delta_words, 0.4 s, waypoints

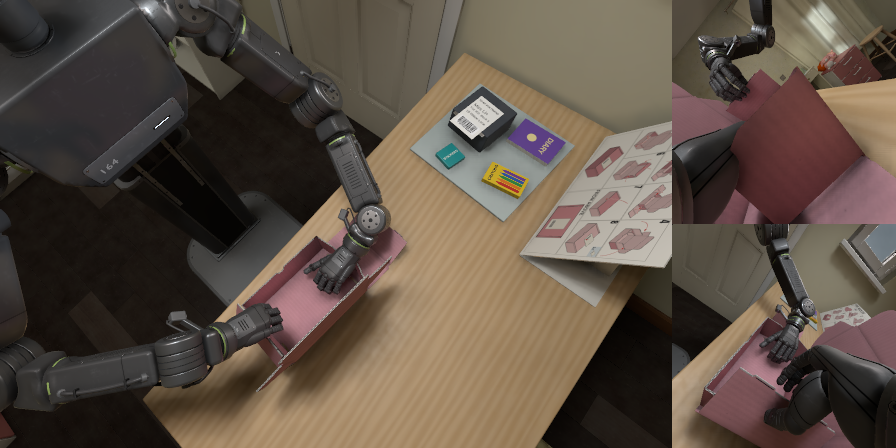R -216 754 78, 1 100 0, 79 -1 61, 30, tips 12 15 104, 17 58 105, 4 57 105, -10 58 102, -24 65 91. L -93 885 186, -25 90 -36, 65 43 63, 0, tips 56 -75 72, 19 -50 98, 4 -48 98, -10 -48 99, -25 -44 85. Base. Camera 1669, -8 93 35, 100 8 0

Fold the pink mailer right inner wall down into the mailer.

R right 1 down 1 near 1 tipaway 0 open 10t501494499i500504500m500505500r500504500l500500500 L left 1 down 12 near 1 tipleft 1t500500500i500500500m500496506r500500499l499500500 B500500500
